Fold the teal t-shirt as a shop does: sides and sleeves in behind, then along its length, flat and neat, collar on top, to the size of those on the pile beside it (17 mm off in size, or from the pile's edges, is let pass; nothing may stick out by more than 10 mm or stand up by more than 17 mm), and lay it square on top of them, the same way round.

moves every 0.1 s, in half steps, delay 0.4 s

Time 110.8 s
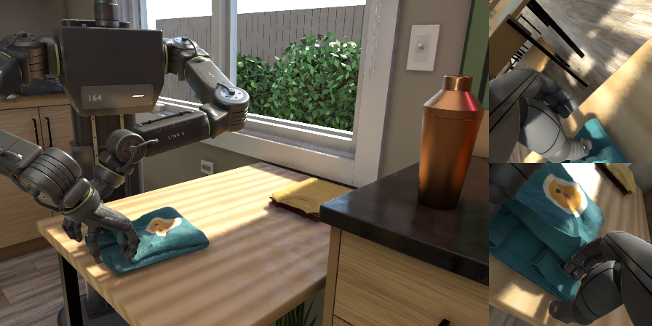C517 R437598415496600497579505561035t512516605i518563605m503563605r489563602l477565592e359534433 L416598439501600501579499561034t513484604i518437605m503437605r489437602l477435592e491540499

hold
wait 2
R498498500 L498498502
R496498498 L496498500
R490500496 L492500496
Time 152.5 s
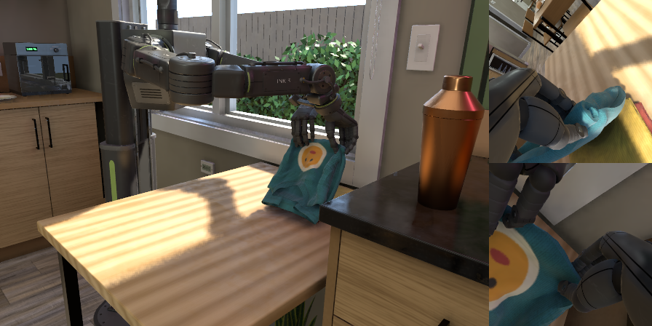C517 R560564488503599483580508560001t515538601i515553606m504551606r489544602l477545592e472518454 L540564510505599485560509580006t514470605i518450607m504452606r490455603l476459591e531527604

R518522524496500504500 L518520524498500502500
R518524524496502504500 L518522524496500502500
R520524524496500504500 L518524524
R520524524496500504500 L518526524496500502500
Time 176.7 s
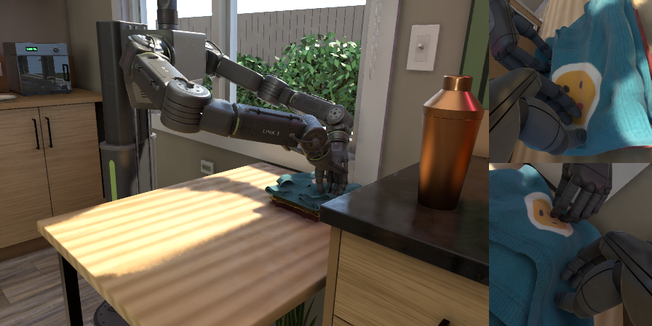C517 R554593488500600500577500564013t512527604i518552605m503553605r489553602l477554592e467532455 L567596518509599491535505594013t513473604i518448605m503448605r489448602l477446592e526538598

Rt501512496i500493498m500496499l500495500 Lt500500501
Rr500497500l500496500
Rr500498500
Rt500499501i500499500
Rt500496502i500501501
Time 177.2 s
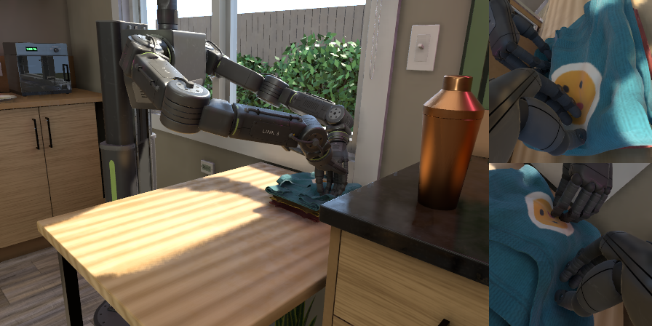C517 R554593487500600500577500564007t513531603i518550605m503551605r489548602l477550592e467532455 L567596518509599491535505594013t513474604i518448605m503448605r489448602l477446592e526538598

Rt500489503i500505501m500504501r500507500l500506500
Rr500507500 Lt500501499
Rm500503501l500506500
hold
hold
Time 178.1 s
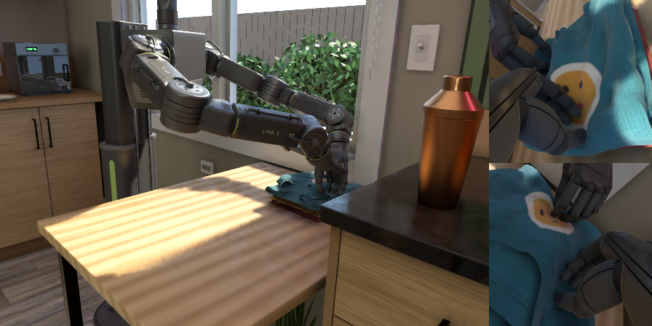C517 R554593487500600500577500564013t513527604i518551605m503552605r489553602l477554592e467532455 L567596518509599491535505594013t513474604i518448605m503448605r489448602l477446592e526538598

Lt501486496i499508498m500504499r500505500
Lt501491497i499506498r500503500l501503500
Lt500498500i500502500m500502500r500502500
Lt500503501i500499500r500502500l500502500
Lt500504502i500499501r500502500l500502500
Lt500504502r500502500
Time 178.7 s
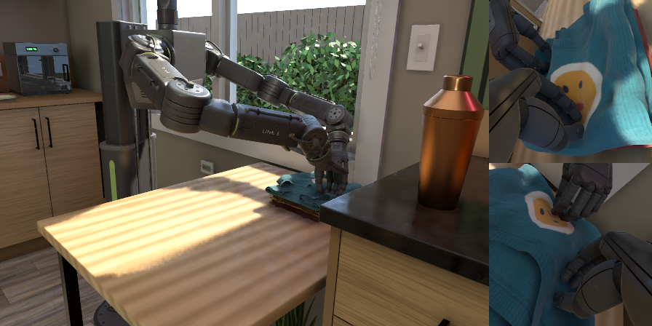C517 R554593487500600500577500564013t513527604i518551605m503552605r489553602l477554592e467532455 L567596518509599491535505594000t513464602i517453604m503451604r489453602l476451592e526538598

hold
Lt500502501m500500501r500501500l500501500
Lr500501500l500502500
Lr500502500
Lm500501500
Lt500501500
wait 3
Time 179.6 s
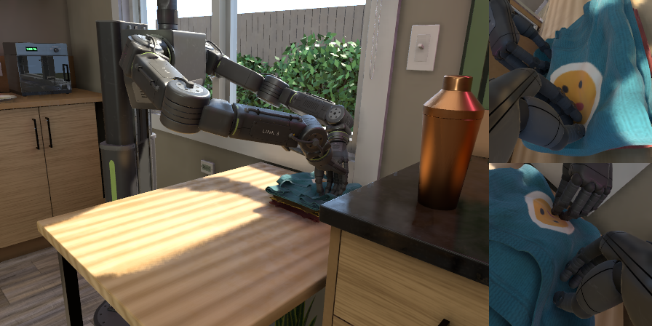C517 R554593487500600500577500564013t513527604i518551605m503552605r489553602l477554592e467532455 L567596518509599491535505594003t513468604i517453605m503452605r489457602l477456592e526538598

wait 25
R498500502
L498500502
R498504502 L498502502
R498504502 L498504502
R498506502 L498504504
R498506502 L498504504
R500506504t499500501
L496502502
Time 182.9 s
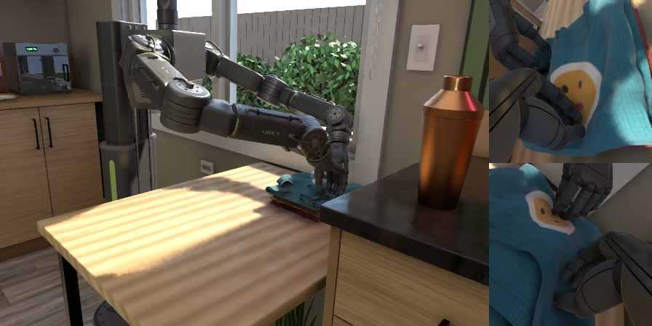C517 R554594487500600500577500564013t513527604i518551605m503552605r489553602l477554592e467533455 L567596518509599491535505594003t513469604i517453605m503453605r489458602l477456592e526538597

Ri500501501
R498500502
hold
Rt500499500i500501500
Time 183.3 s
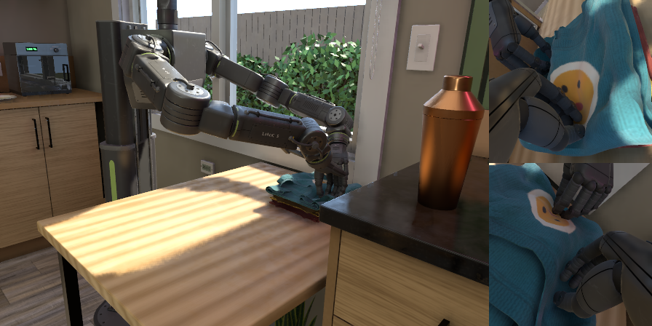C517 R554595487500600500577500564012t513527604i518551605m503552605r489553602l477554592e467533455 L567597518509599491535505594003t513469604i517453605m503453605r489458602l477456592e525539597

hold
Rt500498500
Ri500502500
hold
hold
Rt500499500
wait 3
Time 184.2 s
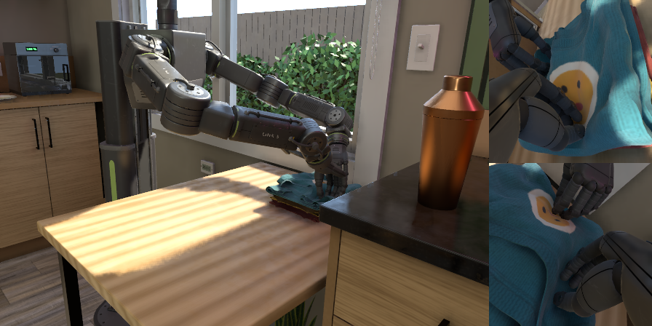C517 R554595487500600500577500564014t512526605i518553605m503552605r489553602l477554592e467533455 L567597518509599491535505594003t513469604i517453605m503453605r489458602l477456592e525539597

Ri500500501
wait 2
Rt500499499
R498498502
R498498500
R496498498t500500501
R494498498
R492498496t500501501i500500499
R492500494
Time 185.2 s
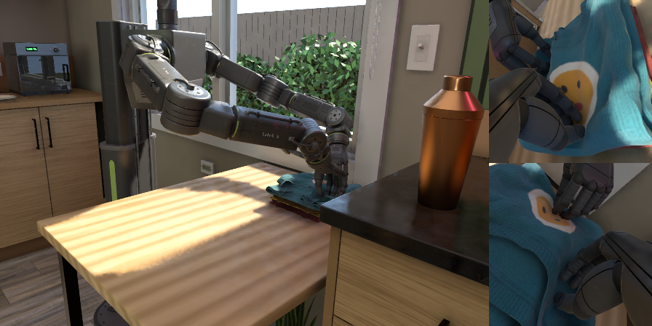C517 R554595487500600500577500564014t512526604i518552606m503552605r489553602l477554592e467533455 L567597518509599491535505594003t513469604i517453605m503453605r489458602l477456592e525539597

R490500492
R490500492
R488498492
R490498492t500499500
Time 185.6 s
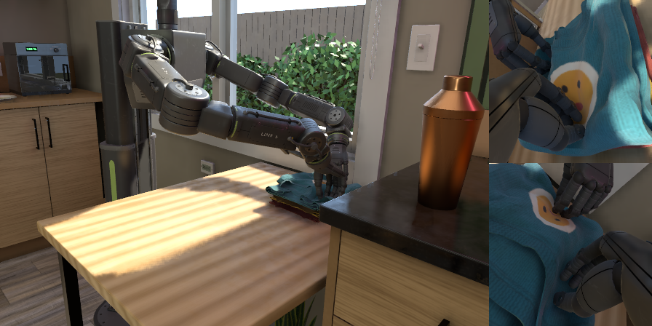C517 R554595487500600500577500564013t513527605i518552606m503552605r489553602l477554592e467533455 L567597518509599491535505594003t513469604i517453605m503453605r489458602l477456592e525539597

R490498492
R490500492
R490500494
R492498494
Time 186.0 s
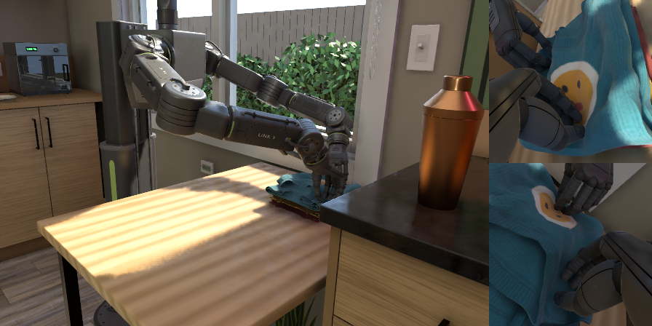C517 R552595485500600500577500564013t513527605i518552605m503552605r489553602l477554592e465533454 L566597518509599491535505594003t513469604i517453605m503453605r489458602l477456592e525539597

hold
R496498500t500498500
hold
Rt500499500
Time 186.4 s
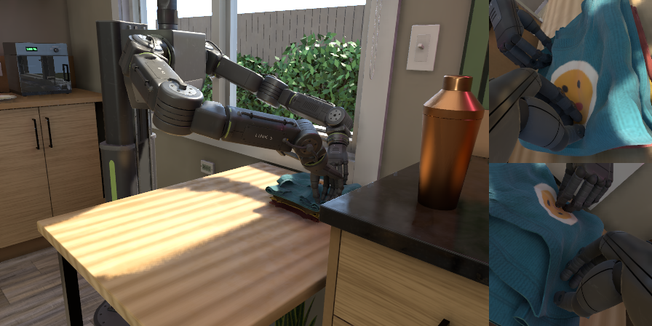C517 R551595483500600500577500564013t513527604i518552605m503552605r489553602l477554592e464533453 L566597518509599491535505594003t513469604i517453605m503453605r489458602l477456592e525539597

hold
Rt500501500
hold
Rr501499500
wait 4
Rr499499500
hold
hold
Rr500500499
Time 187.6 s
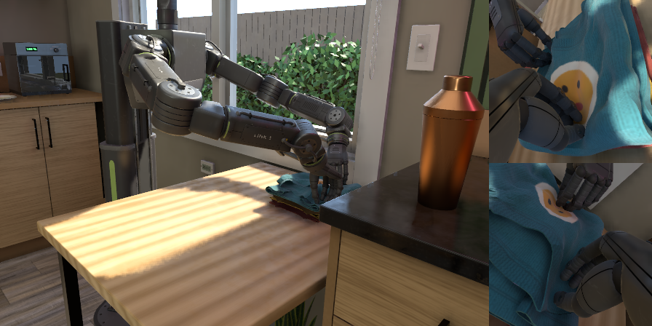C517 R550595483500600500577500564013t513527604i518552605m503552605r490552602l477554592e463533453 L567597518509599491535505594003t513469604i517453605m503453605r489458602l477456592e525539597

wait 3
Rr500500501
Rt500494500i500505500m500505500r500506501l500506500 Lt500502500i501499500m500499500r500499500l500499500
R498496502i500506500m500506500 L498496504t500505501i501495501m500495501r500493500l499494500
R498494502 L498494504t500509501i500491501m500491501r500486501l499488500
R498492502 L498490502t500510500i500490500m500490500r500488500l499487500
R498490502 L498490502t500509500i500491500l501490500
R498488502 L498490502t500507500i500493500r500495499l501494500
R498486502 L498488504500502500500t500505500i500495500r500496500
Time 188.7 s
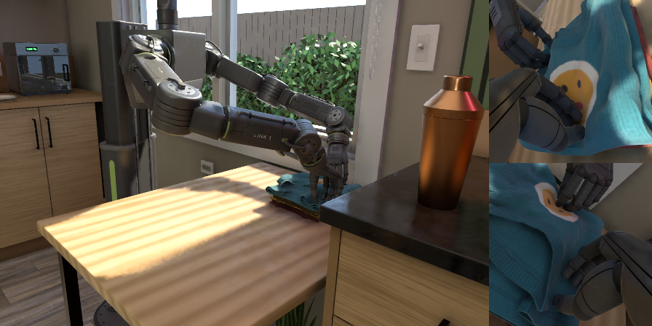C517 R550595483500600500577500564022t512523604i518556605m503557605r489557602l477559592e463533453 L567597518509599491535505594007t513471604i518451605m503450605r489455602l477453592e525539597

R498480502 L498484504t500501500
R498474500 L496478502500504500500t500499500i500501500
R496466500498502500500 L496472502500506498500t500495500m500501500r500504500l500504500
R492460500 L496466502500508498500t501487497i500506499m500503499
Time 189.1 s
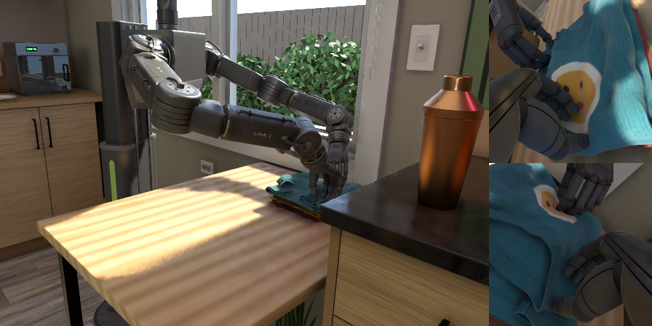C517 R550593483500600500577500564025t512521604i518558605m503558605r489558602l477560592e463532452 L567596518509599491535505594026t513480604i518441605m503442605r489444602l477441592e526539598

R486456498500504500500e490476488 L496462502500510498500t502480495i500509498m500505499
R482454498 L494458500500510498500t500503500i500500501m500499500r500497500l500497500
R476454494500504500500 L492456500502510500500t499509502i500497501
R468454492 L490456500502512500500t499513503
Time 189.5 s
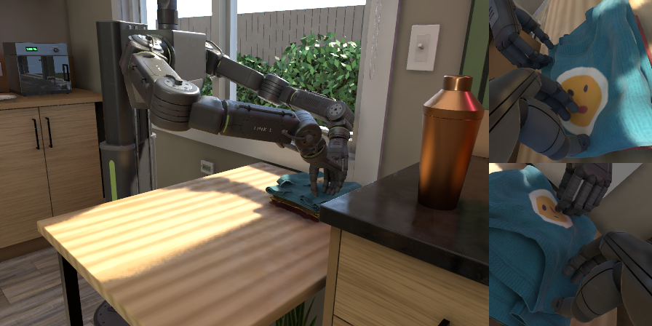C517 R550589482500600500577500564025t512521604i518558605m503558605r489558602l477560592e462531452 L567592518509599491537505593025t513479604i518441605m503442605r489443602l477442592e526537598

R462456488500504500500 L488454498500512498500
R454458484 L486454496500512498500
R448462482500504500500 L486456496500512498500
R442466480 L486456496500512498500
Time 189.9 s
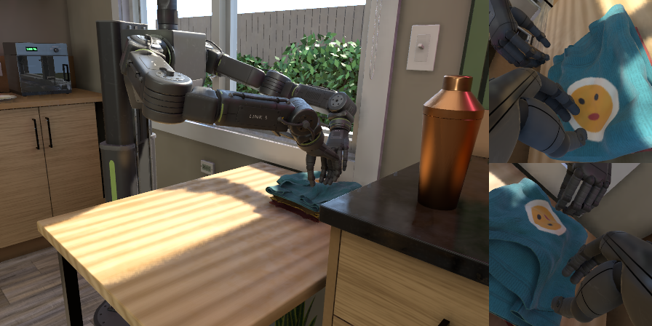C517 R547582481500600500579500562025t512521604i518558605m503558605r489558602l477560592e459526449 L566585518509599491543504590021t513476604i518443605m503443605r489442602l477440592e527534598

R436470478500504502500 L484460494500512498500
R432476478 L484462494500512498500
R432480478500504502500 L484466494500512500500
R434486478 L484470494500510500500
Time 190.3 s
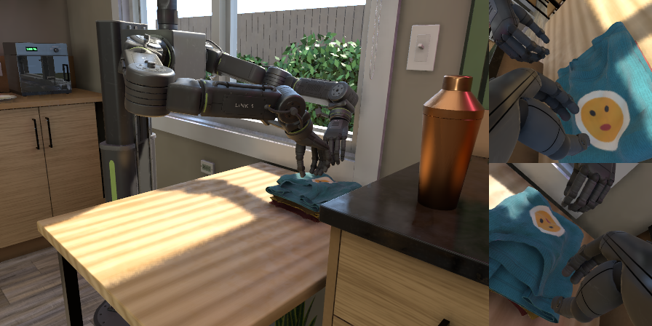C517 R539575478501600499580500560025t512521604i518558605m503558605r489558602l477560592e451523445 L564578517510599491549503587025t513479604i518442605m503442605r489441602l477440592e529531598

R436490478500502500500 L484474496500510500500
R442492480 L486478496500508498500e502482492
R450494482500502500500 L488482496500506498500e502480494
R460496488 L490486498500504498500e504480494
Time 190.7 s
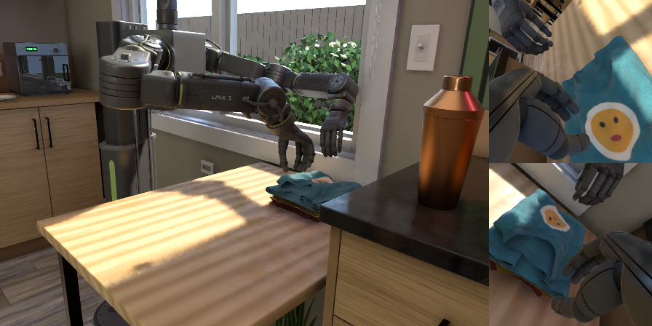C517 R528571474500600499581500558025t512521604i518558605m503558605r489558602l477560592e440519443 L562571515510599491555503583025t513479604i518442605m503442605r489441602l477440592e529528597

R470498492 L492490500500504500500e502484492
R482498496
R490498498
hold
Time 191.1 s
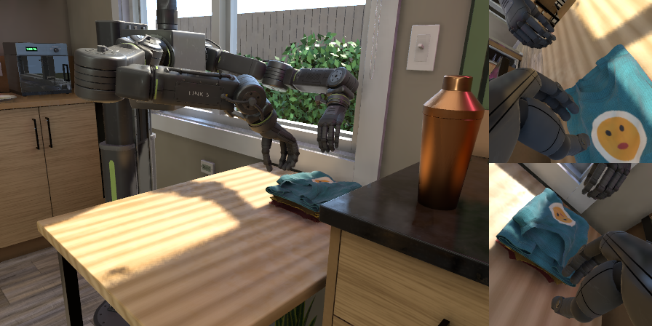C517 R518570470500600499582500558025t512521604i518558605m503558605r489558602l477560592e429516442 L560568514510599490559502581025t513479604i518442605m503442605r489441602l477440592e529525596

hold
hold
R498500506t500498500i500501500m500502500r500502500l500502500
R498500510502500498500
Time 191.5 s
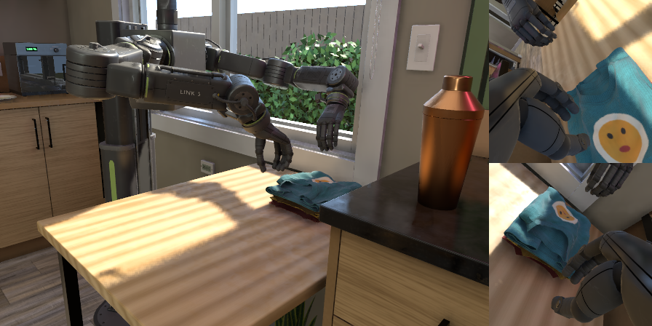C517 R515570469500600500582500557025t512521604i518558605m503558605r489558602l477560592e425514442 L559567513510599490560502580025t513479604i518442605m503442605r489441602l477440592e530523596

R498502516502502496500m500501500
R498502522504502492500
R498504528506504488500
R498508534508504486500
R498510540510504484500
R500512544510504482500
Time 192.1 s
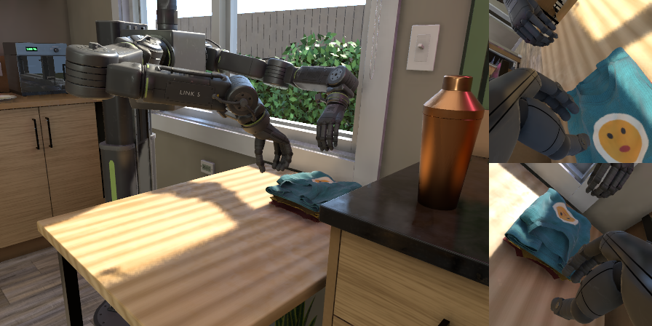C517 R515570470501600500582499557027t512519604i518559605m503560605r489560603l477562592e425514442 L559567513510599490560502580025t513479604i518442605m503442605r489441602l477440592e530523596

R500514548512504480500
R500516550512506478500
R500516550514506476500
R502518550514508474500
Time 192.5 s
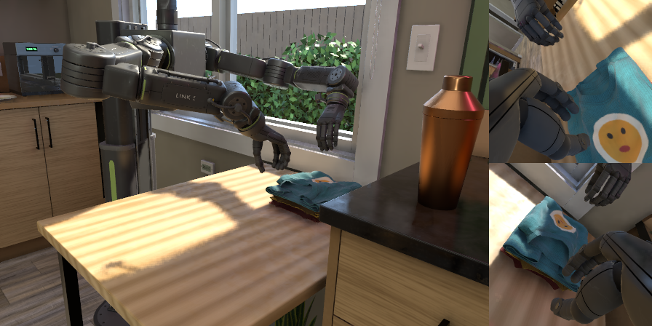C517 R515571475508600504583491555028t512519604i518559605m503560605r489560603l477562592e423514442 L559567513510599490560502580025t513479604i518442605m503442605r489441602l477440592e530523596

R502520550514508472500
R504520548516508472500
R504518546516504474500
R502516542514502478500
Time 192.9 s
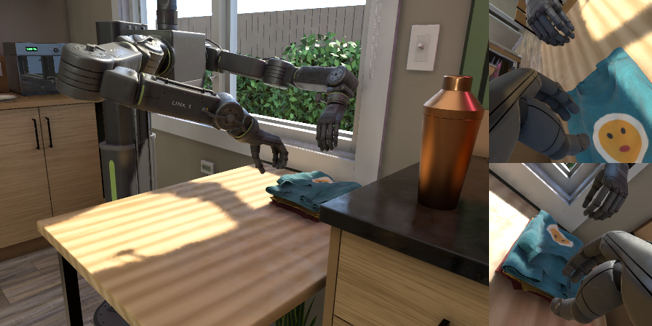C517 R516574483521597511583476551028t512519604i518559605m503559605r489560603l477562592e421515442 L559567513510599490560502580025t513479604i518442605m503442605r489441602l477440592e530523596

R502516538512502478500
R504518534514504478500
R504522528514506476500
R506522522514508474500
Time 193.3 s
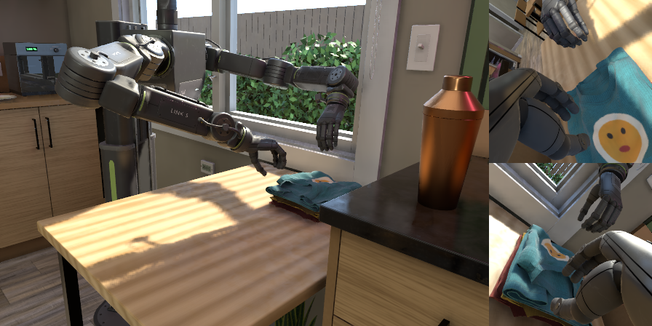C517 R518577491537591518580459544028t512519604i518559605m503559605r489560603l477562592e422518442 L559567513510599490560502580025t513479604i518442605m503442605r489441602l477440592e530523596

R506522518512510476500
R506520516510508482500
R508520514506506488500
R508516512
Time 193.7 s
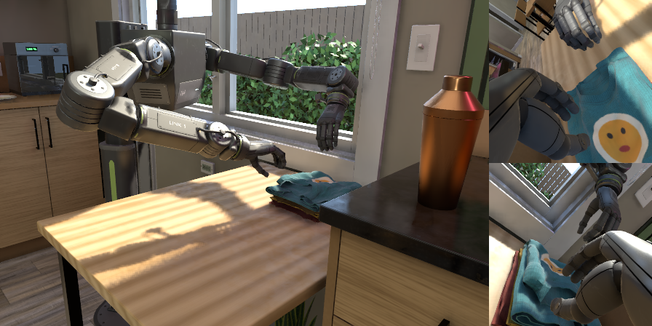C517 R519580497549584525574445539028t512519604i518559605m503559605r489560603l477562592e418531445 L559567513510599490560502580025t513479604i518442605m503442605r489441602l477440592e530523596

R508512512
R508510508500500498500 L498498502
R506506506
R504504504
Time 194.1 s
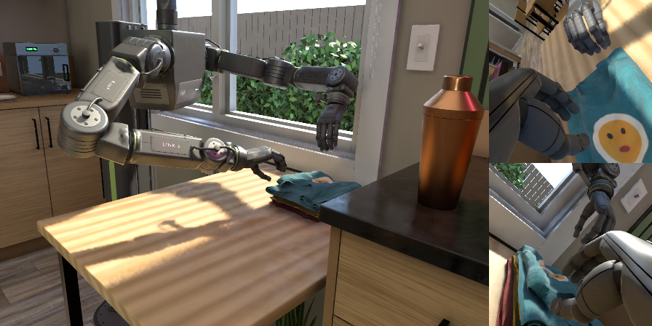C517 R521584500559576528568434532028t512519604i518559605m503559605r489560603l477562592e413546453 L559567513510599490560502580025t513479604i518442605m503442605r489441602l477440592e530523596

hold
hold
hold
R498500504
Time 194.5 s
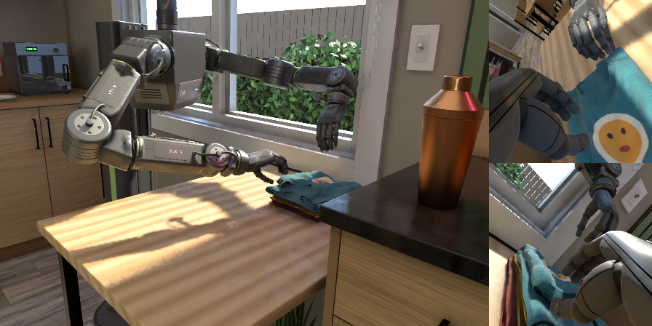C517 R523586501561574528567433531028t512519604i518559605m503559605r489560603l477562592e414550455 L559567513510599490560502580025t513479604i518442605m503442605r489441602l477440592e530523596

R500502504
R500506504
R502508504
R502508504
R502510504
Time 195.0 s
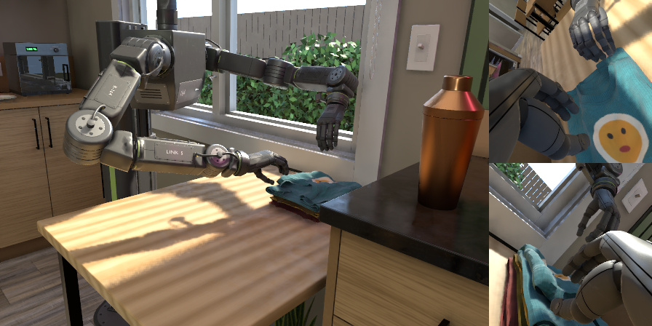C517 R523586501561574528567433531028t512519604i518559605m503559605r489560603l477562592e414550455 L559567513510599490560502580025t513479604i518442605m503442605r489441602l477440592e530523596

R504510504
R504510504
R506508506
R508506506
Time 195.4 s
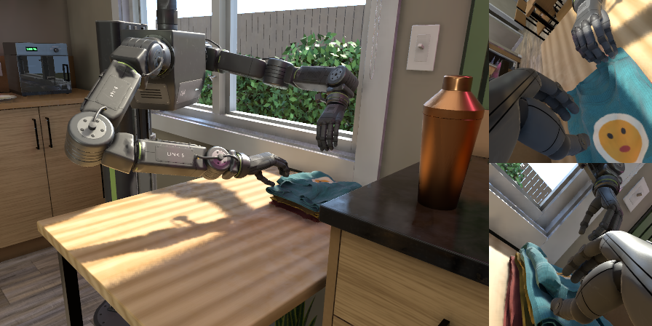C517 R523588502561574528567433531028t512519604i518559605m503559605r489560603l477562592e415551455 L559567513510599490560502580025t513479604i518442605m503442605r489441602l477440592e530523596

R510504508
R512502508
R512502508
R514500508
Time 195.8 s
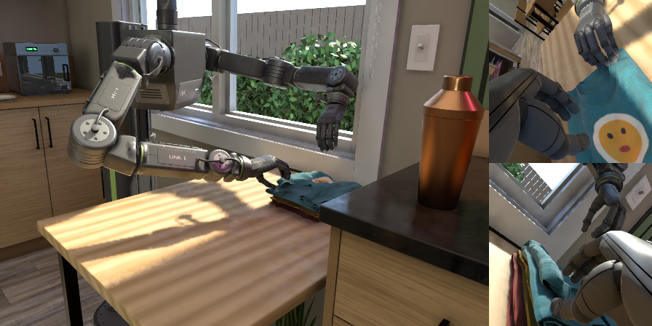C517 R524590502561574528567433531028t512519604i518559605m503559605r489560603l477562592e416553456 L559567513510599490560502580025t513479604i518442605m503442605r489441602l477440592e530523596

R512500508
R512500508
R510500508
R506500506
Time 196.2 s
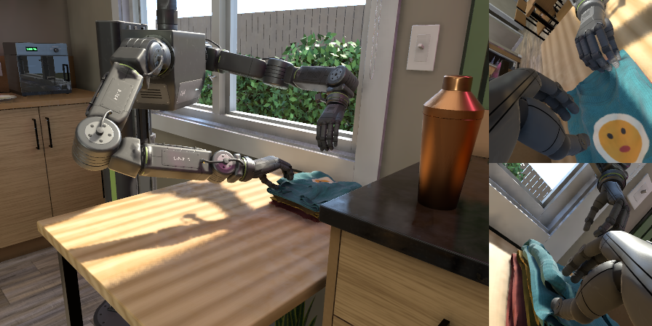C517 R527591503561574528567433531028t512519604i518559605m503559605r489560603l477562592e418554457 L559567513510599490560502580025t513479604i518442605m503442605r489441602l477440592e530523596

hold
R500498502
hold
hold
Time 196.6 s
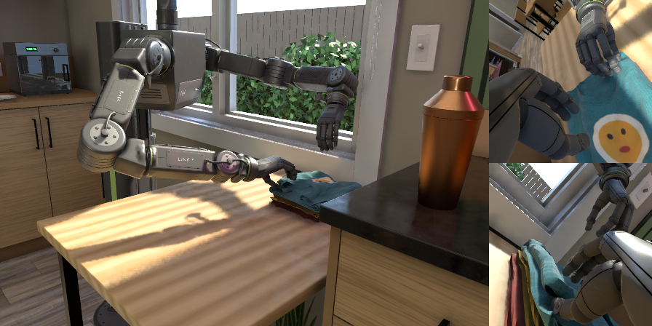C517 R529591504561574528567433531028t512519604i518559605m503559605r489560603l477562592e420555457 L559567513510599490560502580025t513479604i518442605m503442605r489441602l477440592e530523596

Rt500502500m500499500r500496500l500496500
R498496502t501511498i500495499m500497499r500494500l500494500
R498494502t500504500i500496500m500496500r500497500l500497500
Rt501510498i500495499m500497499r500496500l500496500
R500494502t500498501i500501501m500499501r500499500l500499500
R500494502t500501500i500500501r500497500l500497500
Rt501513496i500493498m500496499r500497500l500497500
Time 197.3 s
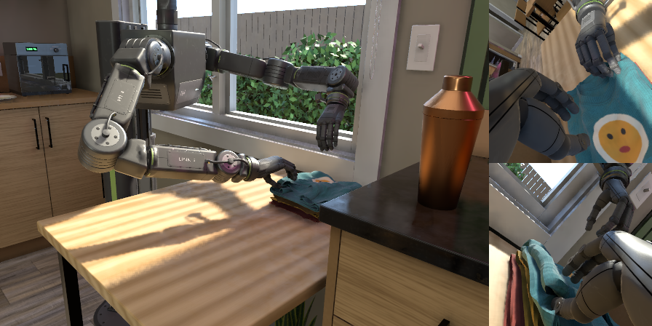C517 R529591504561574528567433531024t513522604i518558605m503559605r489557603l477559592e421555457 L559567513510599490560502580025t513479604i518442605m503442605r489441602l477440592e530523596

Rt503529487i499483494m501490496r500496500l500496500
Rt504533482i499480492m501488495r500496500
Rt504523486l500497500
Rt504522486m500494498r500497500l500497500
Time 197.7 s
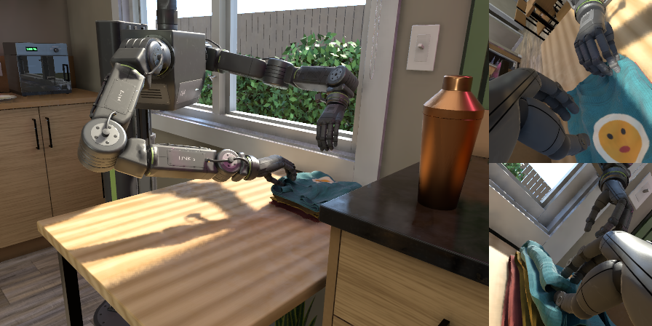C517 R529590504561574528567433531018t513526604i518556605m503556605r489554603l477556592e421555457 L559567513510599490560502580025t513479604i518442605m503442605r489441602l477440592e530523596

Ri500483493m500494498
Rt504522486i499482493m500493498r500498500l500498500
Rm500492498r500498499l500498500
Ri497482492r500498500l500498500
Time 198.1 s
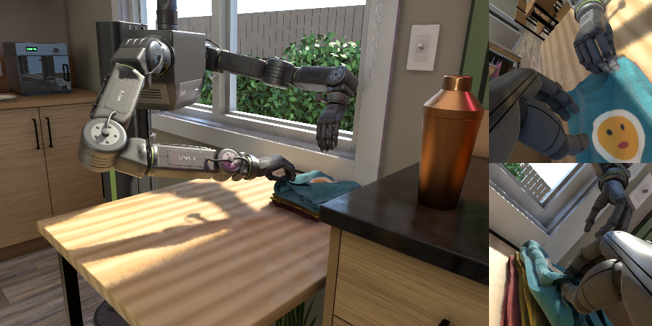C517 R529590504561574528567433531000t513540600i517550604m504549603r489550603l477552592e421555457 L559567513510599490560502580025t513479604i518442605m503442605r489441602l477440592e530523596

Rt506522487i502480492m501491497r500498500l501498500
Ri502480491r500498500
Rt504522486i497480491m501491496r500498500l500498500
Rt504522486m500490495r500498500l500498500
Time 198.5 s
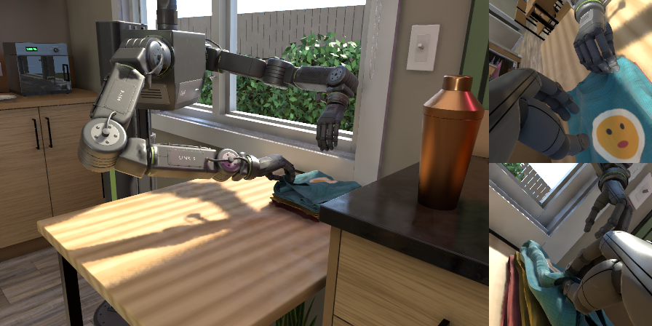C517 R529590504561574528567433531000t511541599i514551604m503548603r489547602l476549592e421555457 L559567513510599490560502580025t513479604i518442605m503442605r489441602l477440592e530523596

hold
hold
Rt504522485m501490495r500499500l500499500
hold
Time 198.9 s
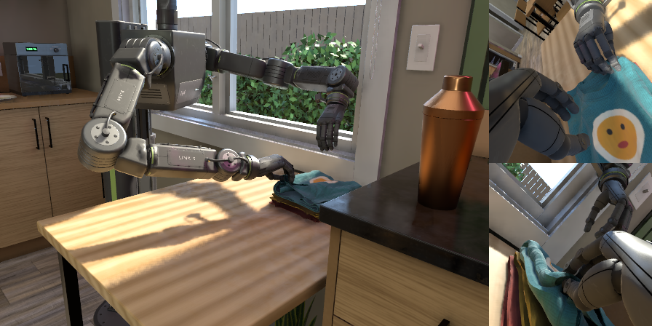C517 R529590504561574528567433531000t513543599i518550605m504548605r489545602l477547592e421555457 L559567513510599490560502580025t513479604i518442605m503442605r489441602l477440592e530523596

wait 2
R496498502
R494498500i495480491
R492500498
R490500498
R488500496i496479490m500490495r500499500
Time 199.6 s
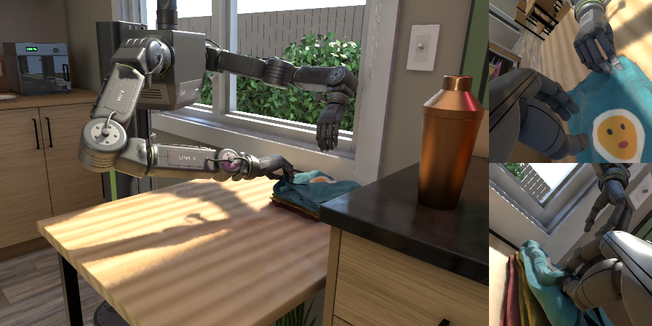C517 R529590504561574528567433531000t514543600i521549605m504547605r489543602l477545592e421555457 L559567513510599490560502580025t513479604i518442605m503442605r489441602l477440592e530523596

R486500496t504523485l500499500
R484500496
R484500496
R486500494m500489495
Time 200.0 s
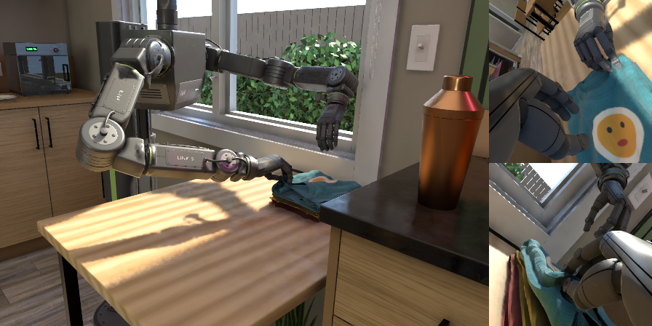C517 R528590504561574528567433531000t514543600i520549605m504547605r489543602l477545592e420554456 L559567513510599490560502580025t513479604i518442605m503442605r489441602l477440592e530523596

R486500494
R488500494i498477489
R488500496t506523484
R490500498502500500500m503489495r500499500l500499500
